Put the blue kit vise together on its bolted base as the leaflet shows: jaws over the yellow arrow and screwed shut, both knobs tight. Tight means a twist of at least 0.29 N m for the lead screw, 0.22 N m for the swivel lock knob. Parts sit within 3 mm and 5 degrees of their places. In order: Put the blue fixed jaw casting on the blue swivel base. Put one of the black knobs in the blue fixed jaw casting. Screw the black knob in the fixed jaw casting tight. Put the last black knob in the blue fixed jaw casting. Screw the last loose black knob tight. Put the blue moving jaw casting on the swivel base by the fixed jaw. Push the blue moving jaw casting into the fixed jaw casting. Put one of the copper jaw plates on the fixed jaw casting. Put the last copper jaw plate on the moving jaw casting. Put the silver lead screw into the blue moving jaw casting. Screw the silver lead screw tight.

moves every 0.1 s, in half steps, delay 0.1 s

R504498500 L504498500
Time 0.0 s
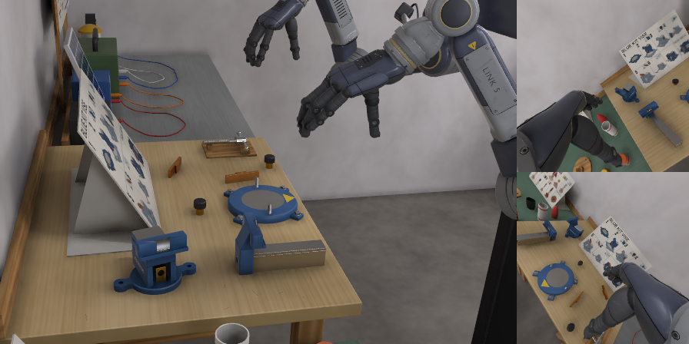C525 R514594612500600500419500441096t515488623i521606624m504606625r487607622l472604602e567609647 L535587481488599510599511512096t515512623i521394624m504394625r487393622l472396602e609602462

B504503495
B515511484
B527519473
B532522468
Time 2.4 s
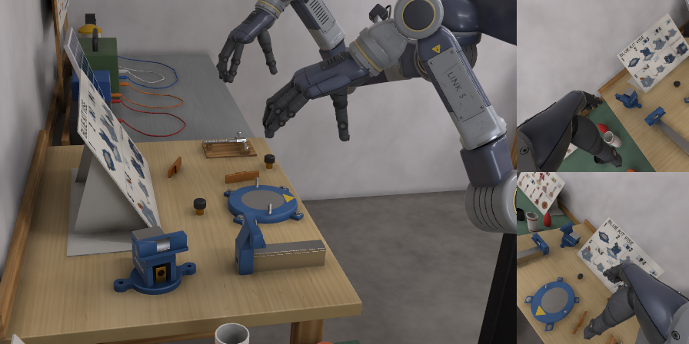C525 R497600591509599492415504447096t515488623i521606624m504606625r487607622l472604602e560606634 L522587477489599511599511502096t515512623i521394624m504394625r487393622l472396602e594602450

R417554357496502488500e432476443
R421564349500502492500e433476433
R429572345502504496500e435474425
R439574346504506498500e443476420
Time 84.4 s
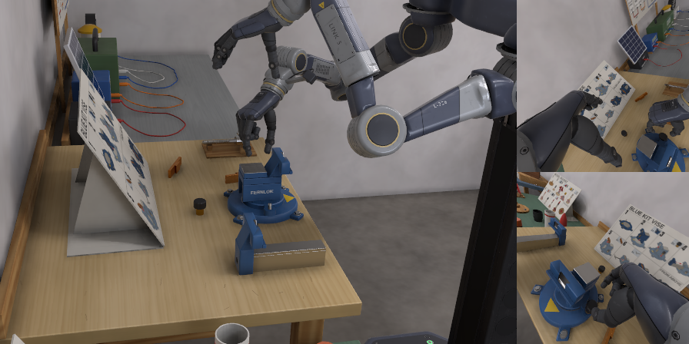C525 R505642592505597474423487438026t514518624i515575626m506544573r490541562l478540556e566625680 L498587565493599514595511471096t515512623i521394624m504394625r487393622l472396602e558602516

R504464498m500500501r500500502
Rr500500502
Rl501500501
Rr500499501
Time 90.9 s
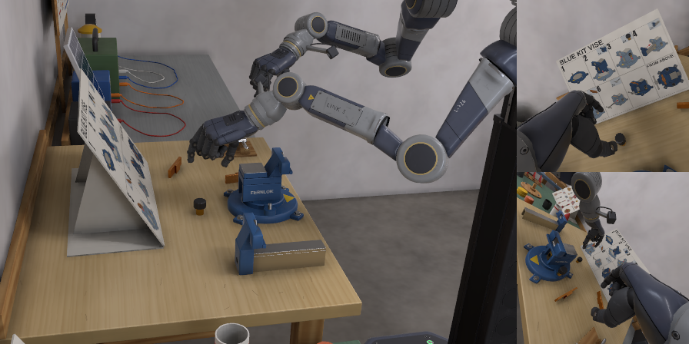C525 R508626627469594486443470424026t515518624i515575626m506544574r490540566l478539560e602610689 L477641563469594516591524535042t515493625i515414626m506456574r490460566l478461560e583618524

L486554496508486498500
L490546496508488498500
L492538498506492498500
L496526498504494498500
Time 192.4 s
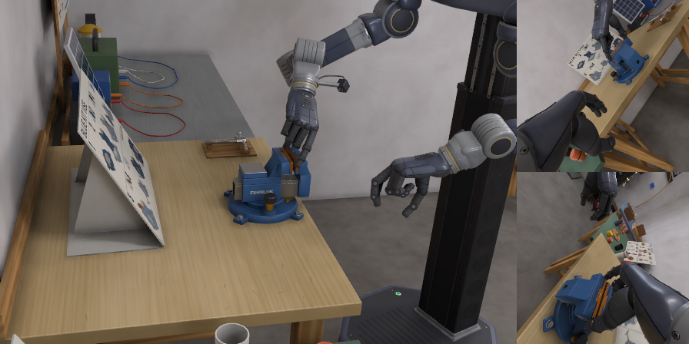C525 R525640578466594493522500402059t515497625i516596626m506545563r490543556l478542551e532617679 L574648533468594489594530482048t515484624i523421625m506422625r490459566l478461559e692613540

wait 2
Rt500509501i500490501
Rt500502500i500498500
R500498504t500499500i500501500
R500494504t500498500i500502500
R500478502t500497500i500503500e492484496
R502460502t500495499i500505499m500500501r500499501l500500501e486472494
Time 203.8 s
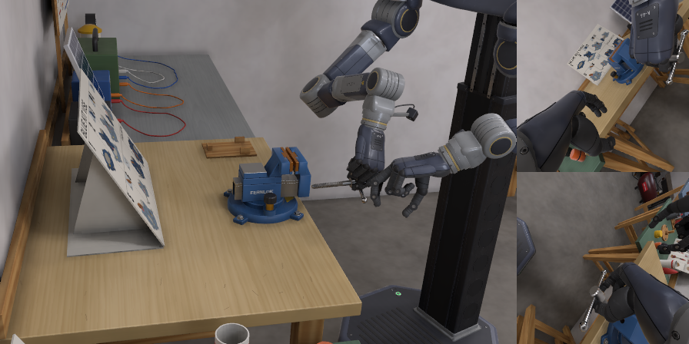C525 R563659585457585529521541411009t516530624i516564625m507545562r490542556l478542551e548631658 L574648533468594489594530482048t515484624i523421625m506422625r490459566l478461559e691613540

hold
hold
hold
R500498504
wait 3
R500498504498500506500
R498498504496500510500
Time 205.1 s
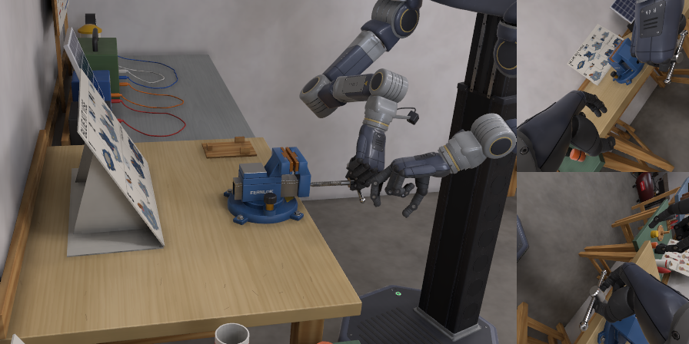C525 R562660585451583526519539410009t516530624i516564625m507545562r490542556l478542551e548632659 L574648533468594489594530482048t515484624i523421625m506422625r490459566l478461559e691613540

hold
R502498504
hold
hold
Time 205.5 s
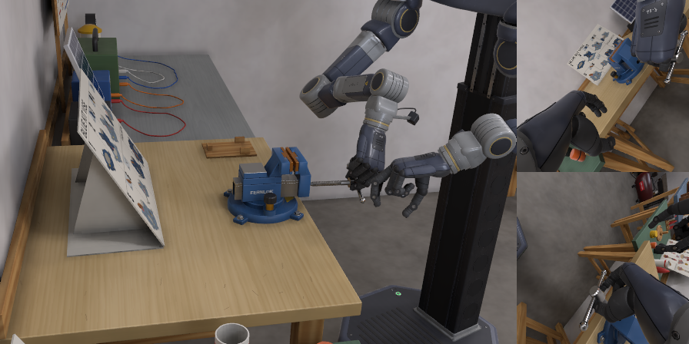C525 R562660585451583526519539410009t516530624i516564625m507545562r490542556l478542551e548632660 L574648533468594489594530482048t515484624i523421625m506422625r490459566l478461559e691613540

R500498502
R496498500
R492498500502500500500
R490498500
R490498500
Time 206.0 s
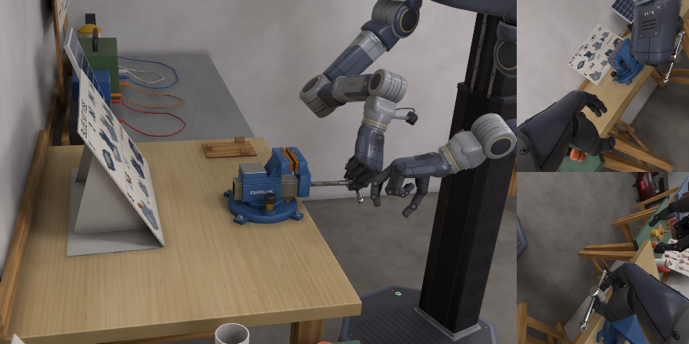C525 R560660585451583527519540410009t516530624i516564625m507545562r490542556l478542551e548631660 L574648533468594489594530482048t515484624i523421625m506422625r490459566l478461559e691613540

R490496500
R490496500
R490498500
R492498500
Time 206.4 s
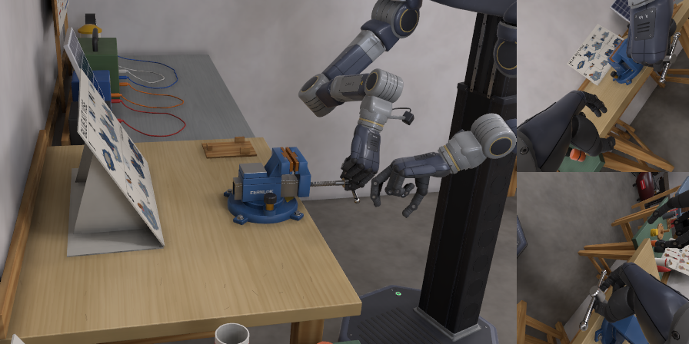C525 R558659585451583527519540410009t516530624i516564625m507545562r490542556l478542551e548631660 L574648533468594489594530482048t515484624i523421625m506422625r490459566l478461559e691613540

R496498502
hold
hold
R490498500
R478498498
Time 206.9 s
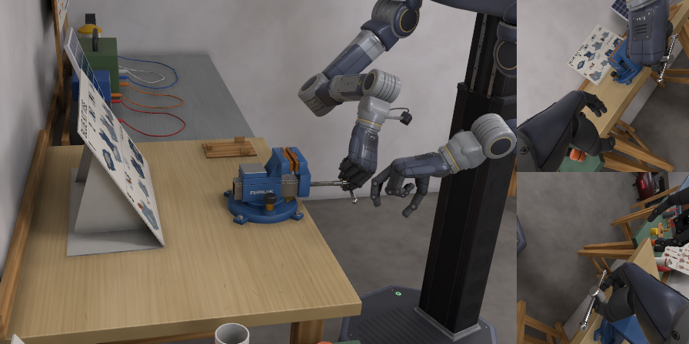C525 R557659584451583527519540410009t516530624i516564625m507545562r490542556l478542551e547631660 L574648533468594489594530482048t515484624i523421625m506422625r490459566l478461559e691613540

R470498498
R468498496
R468496496e488488504
R470498496e488488504
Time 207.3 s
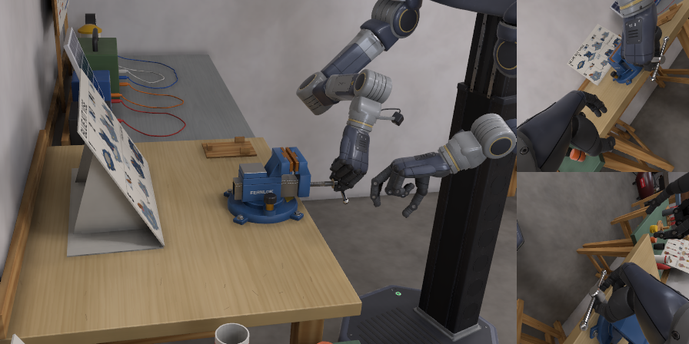C525 R551659583451583527519540410009t516530624i516564625m507545562r490542556l478542551e546630661 L574648533468594489594530482048t515484624i523421625m506422625r490459566l478461559e691613540

R472498496
R474498498
R478496498
R480496498
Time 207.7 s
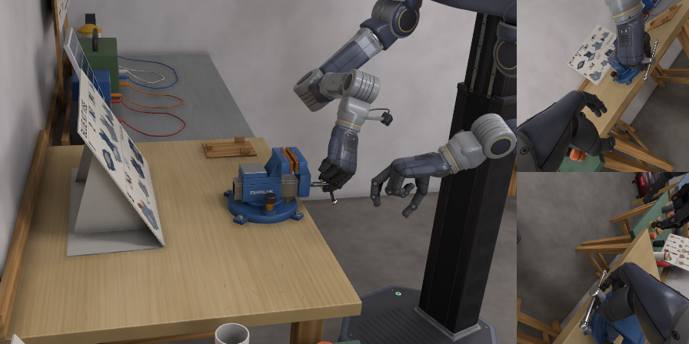C525 R544659582451583527519540410009t516530624i516564625m507545562r490542556l478542551e544628661 L574648533468594489594530482048t515484624i523421625m506422625r490459566l478461559e691613540

R482498500
R484498500
R488498500
R490498502
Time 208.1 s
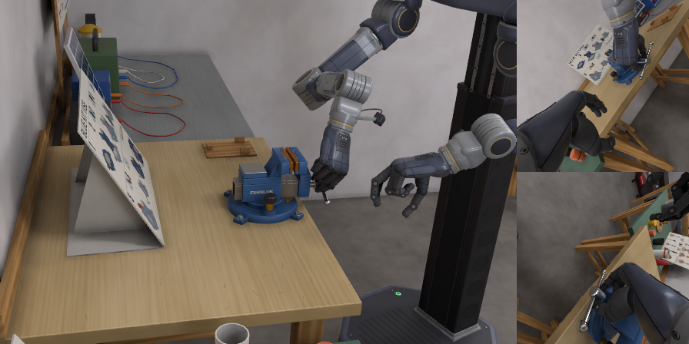C525 R540659581451583527519540410009t515531624i516564625m507545562r490542556l478542551e543627662 L574648533468594489594530482048t515484624i523421625m506422625r490459566l478461559e691613540

hold
R494500502496500502500
R494500504486500498500
R494500508474500496500
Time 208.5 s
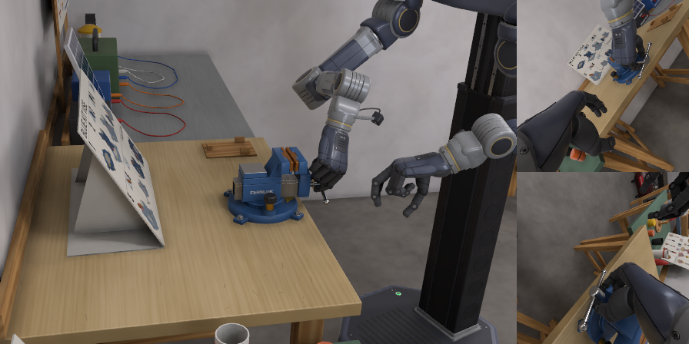C525 R539659581451583526519539410009t517530624i516563625m507545562r490542556l478542551e543627662 L574648533468594489594530482048t515484624i523421625m506422625r490459566l478461559e691613540

R494500508466502494500
R494500508466502494500
R494500508466500494500
R494500508466500494500
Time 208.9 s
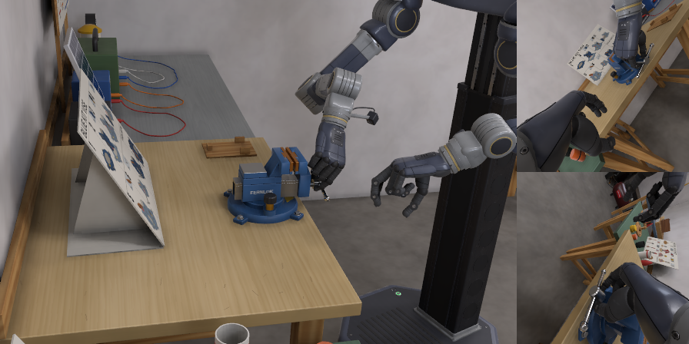C525 R539659581455589507520517404009t516530624i516563625m507545562r490542556l478542551e547635673 L574648534468594489594530482048t515484624i523421625m506422625r490459566l478461559e691613540

R494500508466500494500t500516495r500501499e544538558
R494500508468500496500e546534552
R494500506478502498500
hold
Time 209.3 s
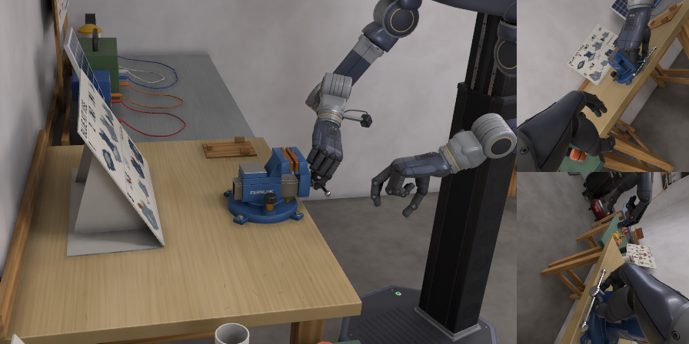C525 R539659581460590484521492403009t516530624i516563625m507545562r490543556l478542551e556643686 L574648534468594489594530482048t515484624i523421625m506422625r490459566l478461559e691613540

hold
R500498502500500500500
hold
hold
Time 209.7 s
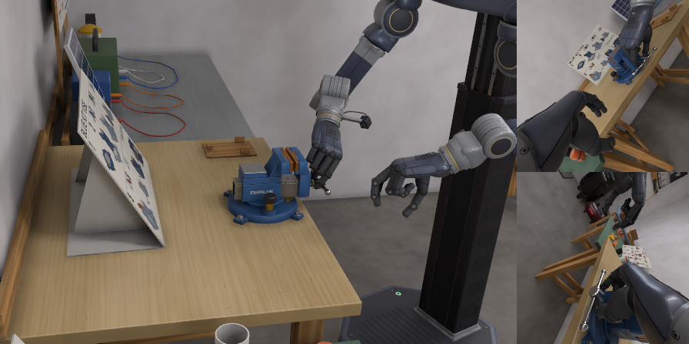C525 R539659581460590481520489403009t516530624i516564625m507545562r490543556l478542551e558644687 L574648533468594489594530482048t515484624i523421625m506422625r490459566l478461559e691613540

hold
R502498502
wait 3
R500498502
R498498502t500507498i501493498
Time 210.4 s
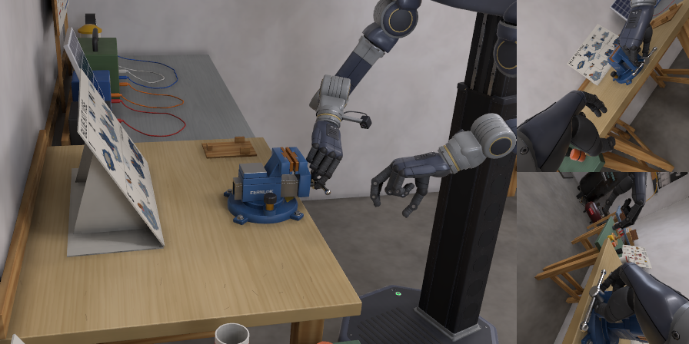C525 R539659581460590481520489403009t516530624i516564625m507545562r490543556l478542551e558645687 L574648533468594489594530482048t515484624i523421625m506422625r490459566l478461559e691613540

R494498502t500499500i500501500
Rt500498500i500502500
Rt500497500i500503500
R498500502t499497500i500503500
Rt500491500i500509500m500499503r500498502l500499501
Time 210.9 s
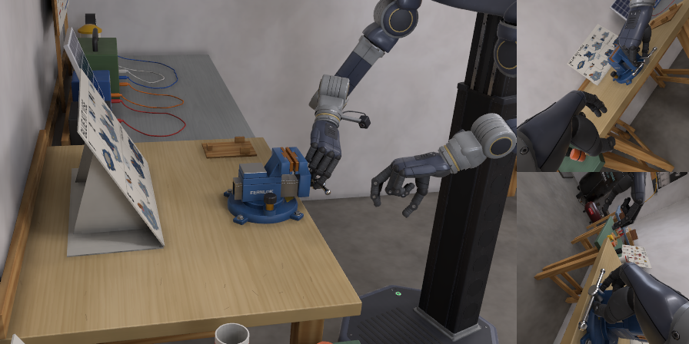C525 R538659581460590481520489403013t516528624i516566625m507545562r490543556l478542551e558644687 L574648533468594489594530482048t515484624i523421625m506422625r490459566l478461559e691613540

Rt499491500i499508500m500498507r500499504l501497503
Ri499506500m500498507r500497505l500498505
Ri499503500m500499507r500499506l500499503
Rt500498500m500500505l500500502
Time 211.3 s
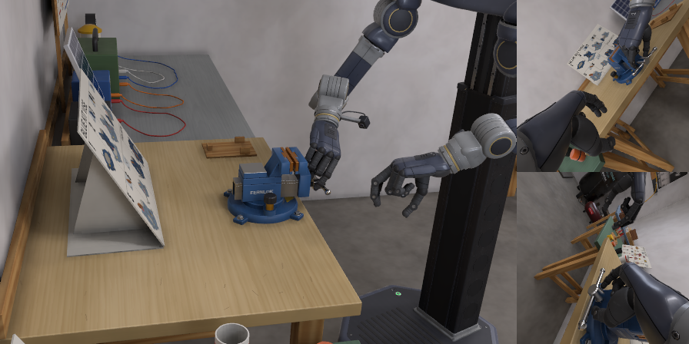C525 R538659581460590481520489403025t515519624i515575625m507543568r490541559l479539554e557644687 L574648533468594489594530482048t515484624i523421625m506422625r490459566l478461559e691613540

Rr500500504l501500502
R502498502
R502496502m500500501r500500502l500500502
Rl500500502
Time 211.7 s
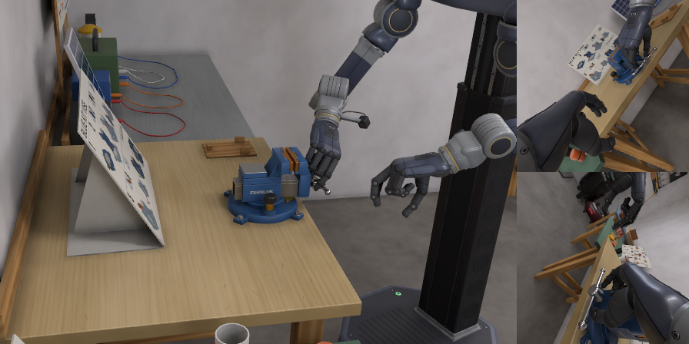C525 R538659581460590481520489403027t515517624i515576625m507543573r490540565l479539557e557644687 L574648533468594489594530482048t515484624i523421625m506422625r490459566l478461559e691613540

R504488504r500500501l500500502
R512476508
R516468510
R518464512
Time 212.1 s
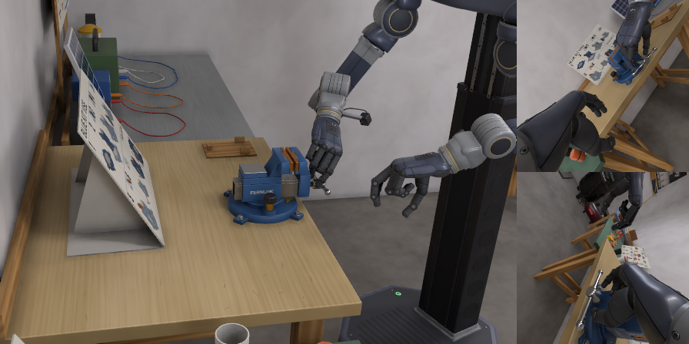C525 R540656582460590481520489403027t515517624i515576625m507543574r490540566l479539559e557644686 L574648533468594489594530482048t515484624i523421625m506422625r490459566l478461559e691613540

R514472510
hold
R502496502
hold
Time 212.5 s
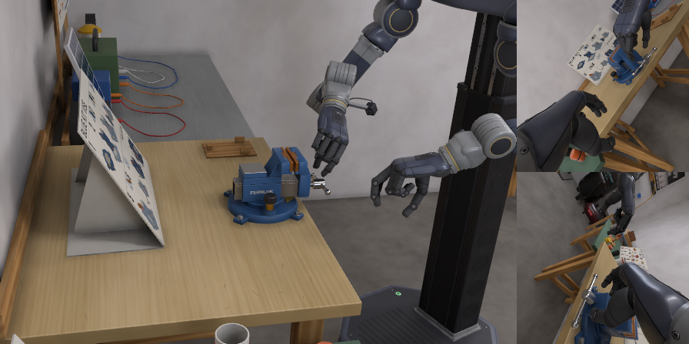C525 R542651583460590481520489403027t515517624i515576625m507543574r490540566l479539559e556643686 L574648533468594489594530482048t515484624i523421625m506422625r490459566l478461559e691613540

hold
Rt506503501i500506501m499500502
Rt530517498i502523498m499501517r500499508l500500502
Rt549539485i505546489m497532547r498512538l500500516
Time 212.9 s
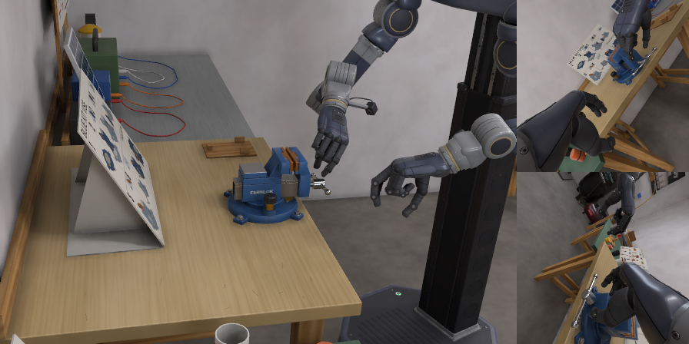C525 R542651583460590481520489403028t519519625i515580625m506543575r490540566l479539559e555643686 L574648533468594489594530482048t515484624i523421625m506422625r490459566l478461559e691613540

Rt547558468i509554477m498585542r493557553l491525542
Rt518565456i508539479m499604510r492600524l482568535
Rt488554461i507519486m501575484r494591494l480580508
Rt485529478i504508492r499542485l488552490
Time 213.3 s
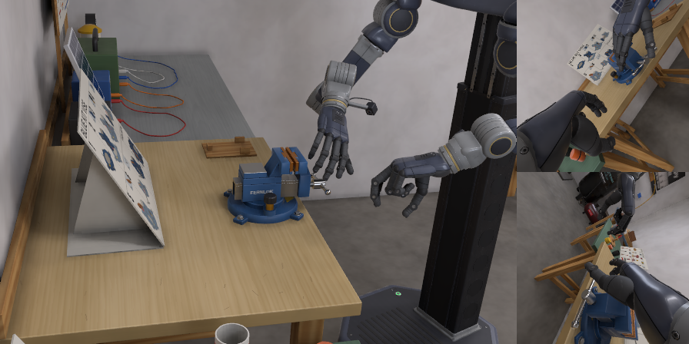C525 R542651583460590481520489403036t571584588i524636604m504634618r483615618l466582606e555643686 L574648533468594489594530482048t515484624i523421625m506422625r490459566l478461559e691613540

Rt494509493i501500500m500508492r501509493l498516491
Rt499492506i493477518m499478514r501489508l500502498
Rt494477513i490443528m499430516r502450515l502482509
Rt482464512i492419521m501401484r505412492l511441505
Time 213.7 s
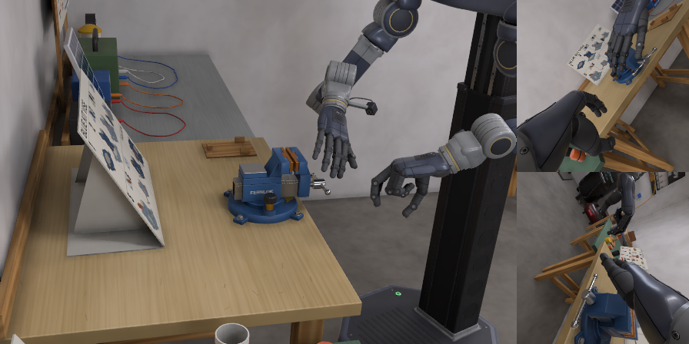C525 R542651583460590481520489403019t558598579i522628612m504636616r483631609l460615593e555643686 L574648533468594489594530482048t515484624i523421625m506422625r490459566l478461559e691613540

Rt470456501i498431506m503423455r506418460l517426477
Rt472464495i501461497m502465457r507455448l514446459
Rt482477494i501487497l508481466
Rt490490497m500498493l503498486
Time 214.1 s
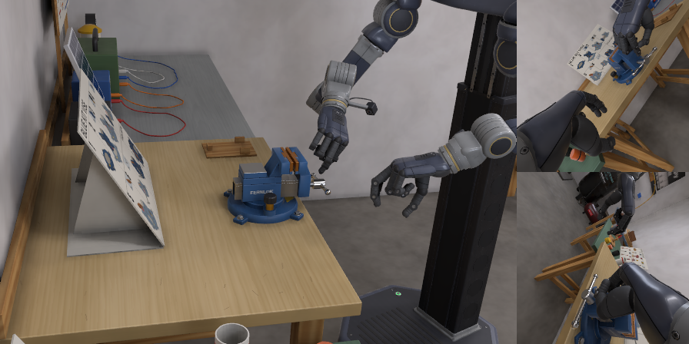C525 R542651583460590481520489403000t529551585i517551625m506544580r490540573l476538569e555643686 L574648533468594489594530482048t515484624i523421625m506422625r490459566l478461559e691613540

Rt495497496i501497499m500499495r500500496l501500495
R502498502500496504500
R504496502502490508500t499499498
R506494504504486512500t499500499l500501499
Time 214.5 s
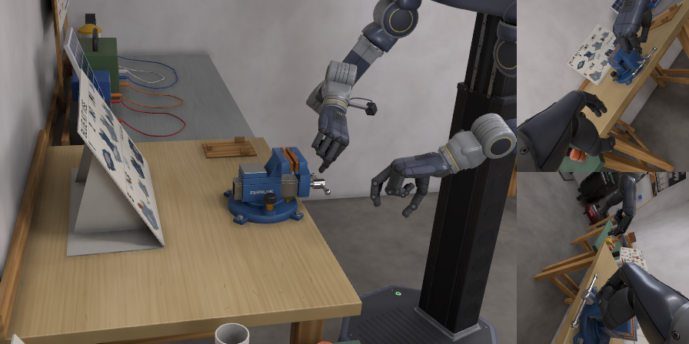C525 R542650583459589481523489403000t522544581i518547624m506543574r490540566l478538560e555643686 L574648533468594489594530482048t515484624i523421625m506422625r490459566l478461559e691613540

R506492506506482516500
R508492506508478518500
R508492504508478520500
R508492504508478522500
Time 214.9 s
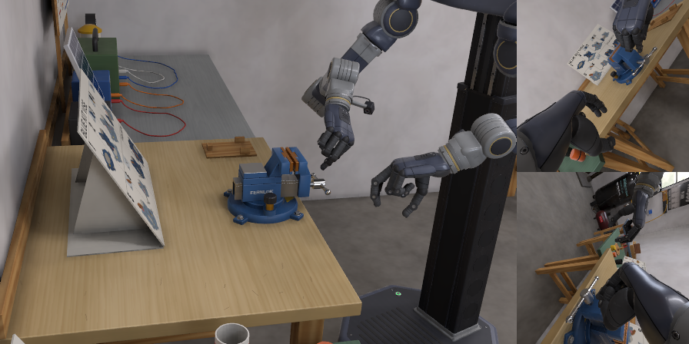C525 R544649584451584478538498407000t521544581i518546624m506543574r490540566l478539560e552641686 L574648533468594489594530482048t515484624i523421625m506422625r490459566l478461559e691613540

R510494504510476522500
R510496504510476522500
R510496506510478522500
R508496506512480522500
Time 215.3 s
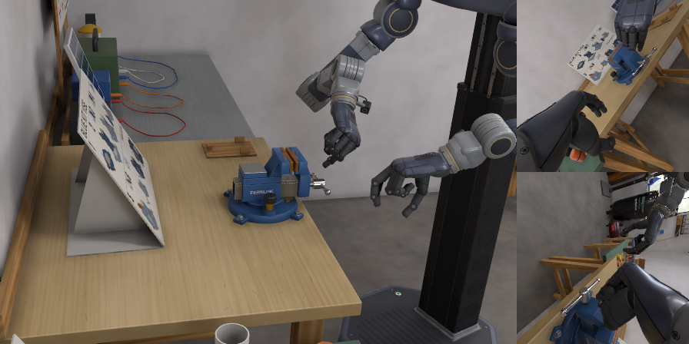C525 R545647584441576474553512416000t521544581i518546624m506543574r490540566l478539560e548637685 L574648533468594489594530482048t515484624i523421625m506422625r490459566l478461559e691613540

R510498504512478524500
R510500504512480524500e476474492
R508502504512482524500
R508502504514482524500
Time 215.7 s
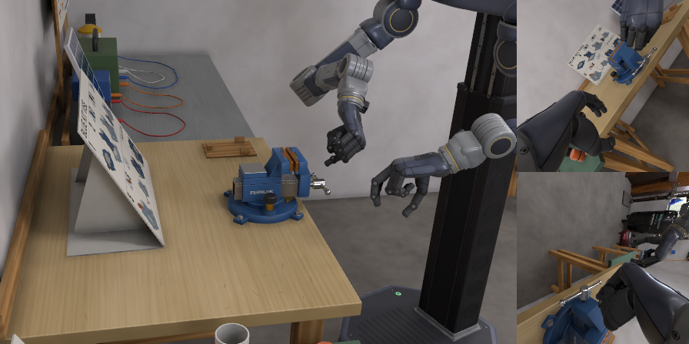C525 R546647584432567471561531427000t521544581i518546624m506543574r490540566l478539560e543632684 L574648533468594489594530482048t515484624i523421625m506422625r490459566l478461559e691613540

R510502506514482524500
R510500506514482524500
R508502504514484526500
R508502504514486526500
